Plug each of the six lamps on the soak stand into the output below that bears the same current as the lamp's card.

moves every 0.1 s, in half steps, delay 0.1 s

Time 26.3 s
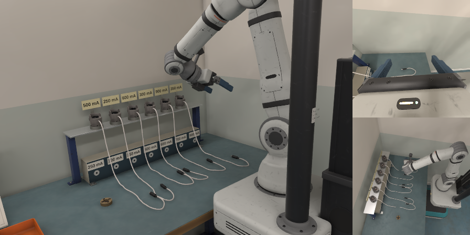C515 R541554547574553540556482419110e557473473

hold
R500496500
R500486500e500486500
R500470500e500470500
R500458500e500460500
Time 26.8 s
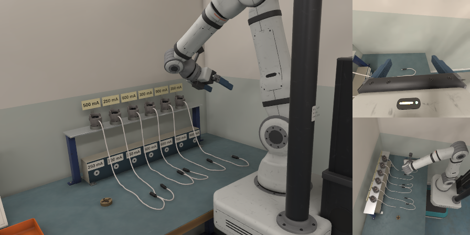C515 R541552547574553540556482419110e557472473

R500450500e504458496
R500450500e504458496
R502456500e502460498
R500462500e500460500
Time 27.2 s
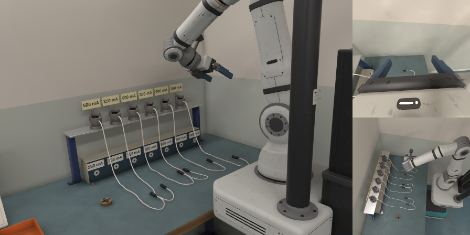C515 R541540547574553540556482419110e558461472

R500462500e498460500
R500462500e498460502
R500460500e500460500
R500462500e500460500
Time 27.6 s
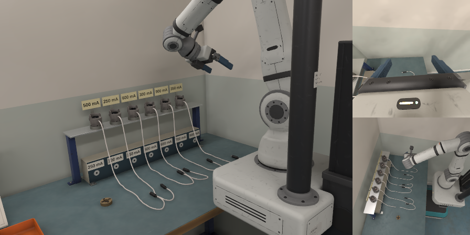C515 R541533547574553540556482419110e558454472

R500462500e500460500
R500460500e500460500
R500464500e498460502
R500476498e494464504
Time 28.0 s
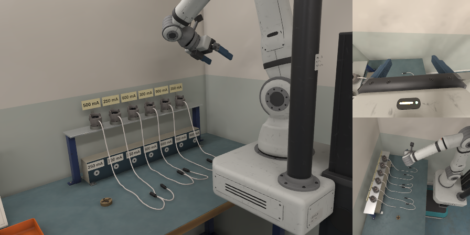C515 R541524547574553540556482419110e558445472

hold
hold
hold
hold
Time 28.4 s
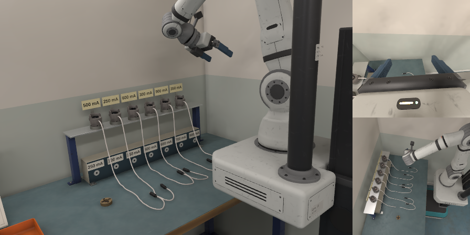C515 R541522547574553540556482419110e557441473

hold
R500500504506500506460
R500502506511498515460
R498506508517498523460
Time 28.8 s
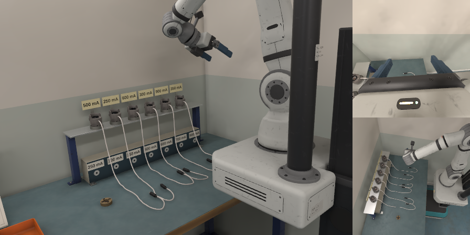C515 R541523548571556543557489419098e559440471

R495508512522498531460
R493510516524498538460
R495510514525500542460
R495510514525502544460
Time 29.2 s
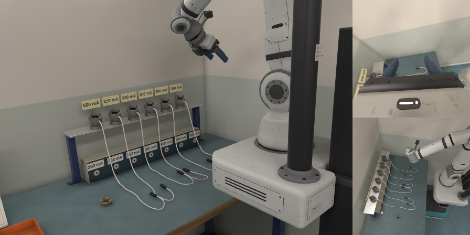C515 R540525551557563552558514420070e564439467

R493510516523502546460
R493512516521504547500
R493510516519506547500
R493510514517508549500
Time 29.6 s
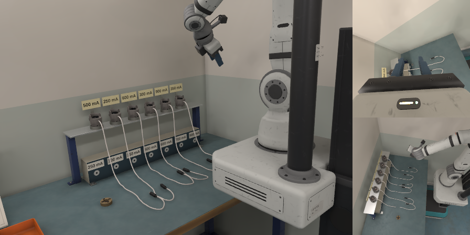C515 R539527554536569563544546423034e572438460

R493510514515508549500
R493508514511510549500
R493508514509510549500
R493510514507512549500
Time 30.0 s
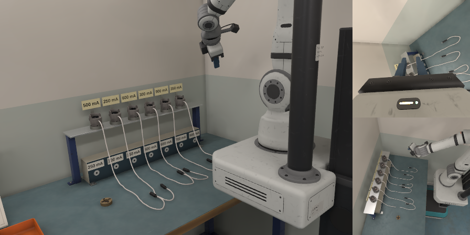C515 R537529557514572568518566427026e577438455

R493510514505512550500
R493508514503512550500
R495508514501514548500
R495510512499514548500
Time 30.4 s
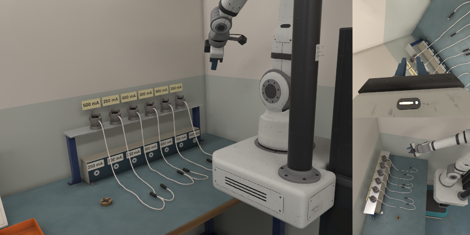C515 R536531560493571570485569429026e578439451

R493510512495514550500
R493508512493514550500
R495508514493512548500
R495508514489512547500
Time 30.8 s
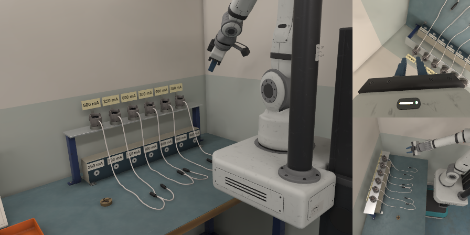C515 R534533563475568569454554430026e576439452

R495506512485512549500
R493508510483512547500
R495506510483510545500
R495506510483508541500
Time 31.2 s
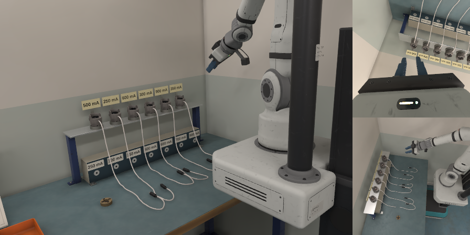C515 R533535565457563565433526431026e574438457

R498504508486508535500
R498502506488506525500
R498502504493502516500
R500502502496500508500
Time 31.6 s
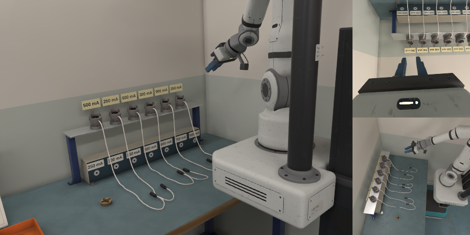C515 R532536567446558561426502433026e573438463

hold
hold
hold
R506520498498500500500
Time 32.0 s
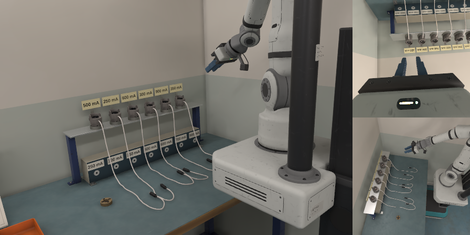C515 R532536567445557560426499433026e573439465

R514544497494500500500
R524568502492500498500
R532588506492500496500
R539606510492502496500
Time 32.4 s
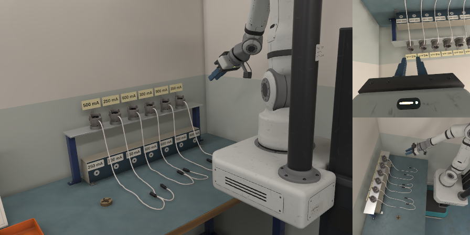C515 R536547567445560558426498433026e573439472

R543616515492502496500
R544620509490504493500
R542622501490504493500
R539622488490502493500
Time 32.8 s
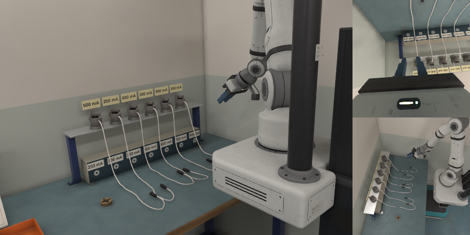C515 R545573569449566554425496434026e574447498

R537622480491502491500
R538620470491504491500
R536616466491504491500
R532604474493502490500
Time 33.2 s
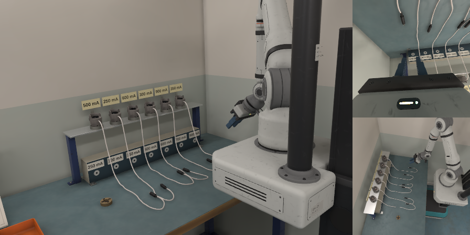C515 R554600564453573550423495436026e580462523

R529588488497500490500
R522564493501500492500
R514542495500500494500
R508520499
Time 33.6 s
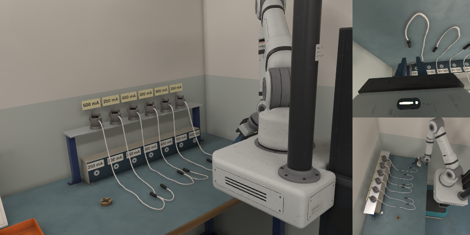C515 R559618562458576549423499436026e585479538

R502506500
hold
hold
R496514504
R494532508500498498500
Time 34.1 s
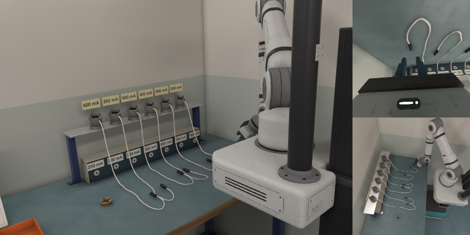C515 R560620562459577549423500436026e585483541

R491548511500496498500
R489552513500496500500
R491544509500496500500
R496530506
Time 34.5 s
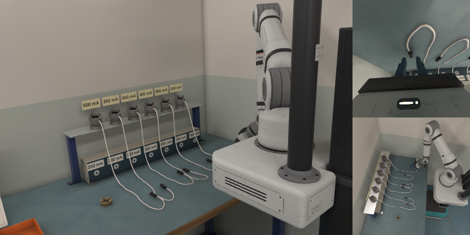C515 R558630564458577548425500434026e584493547

R498514502
hold
hold
R500502500500500500474
